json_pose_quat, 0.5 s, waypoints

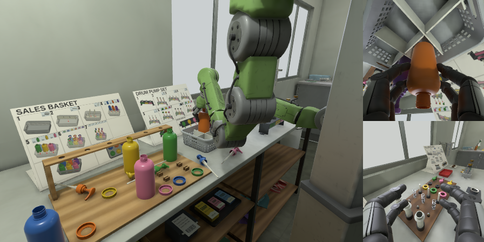R 627 -110 1036, 90 -36 -24, -37 -93 0, 68, tips 18 -42 147, 18 42 147, -18 42 146, -18 -42 147. L 571 142 967, 45 -12 -88, 26 97 0, 48, tips 18 32 146, 18 -32 146, -18 -29 146, -18 29 146. Base. Camera -375 493 1276, 92 -22 -31, -23 -97 0
{"right": {"position": [0.627, -0.110, 1.036], "rotation": [0.116, 0.773, -0.148, 0.606], "gripper": 0.068, "thumb": [0.018, -0.042, 0.147], "index": [0.018, 0.042, 0.147], "middle": [-0.018, 0.042, 0.146], "ring": [-0.018, -0.042, 0.147]}, "left": {"position": [0.571, 0.142, 0.967], "rotation": [0.240, 0.125, 0.962, -0.032], "gripper": 0.048, "thumb": [0.018, 0.032, 0.146], "index": [0.018, -0.032, 0.146], "middle": [-0.018, -0.029, 0.146], "ring": [-0.018, 0.029, 0.146]}, "base": [0.000, 0.000, 0.000]}

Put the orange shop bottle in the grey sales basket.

{"right": {"gripper": 0.069, "middle": [-0.018, 0.043, 0.146]}, "left": {"position": [0.571, 0.142, 0.930], "rotation": [0.241, 0.125, 0.962, -0.033], "gripper": 0.034, "thumb": [0.018, 0.016, 0.142], "index": [0.019, -0.009, 0.139], "middle": [-0.017, -0.012, 0.141], "ring": [-0.017, 0.011, 0.142]}}
